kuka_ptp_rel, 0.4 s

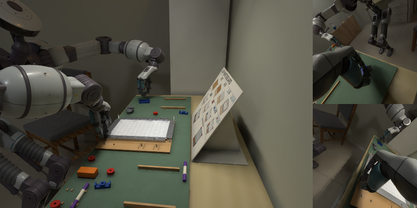R joints 143 59 -114 126 112 -44 -37, 566 -112 833, 4 1 -100, -2 100 1, 19, tips 22 31 153, 23 86 154, 9 55 79. L joints 144 68 -115 93 133 -88 -103, 637 419 847, 0 0 -100, 53 85 0, 19, tips 22 -30 153, 23 -85 155, 9 -54 85. Torso joints 279. Base. Camera 933 -871 1242, -16 93 -34, 99 16 -4

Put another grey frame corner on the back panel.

R: PTP_REL {A1 0.08, A2 0.01, A3 0.03, A4 0.03, A5 0.02, A6 -0.05, A7 0.06}
R: GRIP(3.8)
L: PTP_REL {A1 2.53, A2 -1.91, A3 -0.75, A4 4.16, A5 0.36, A6 18.32, A7 26.05}
L: GRIP(4.1)
L: SET_thumb({thumb_x 0.1, thumb_y -0.9, thumb_z -0.1})
L: SET_middle({middle_x 0.0, middle_y 0.0, middle_z -3.1})
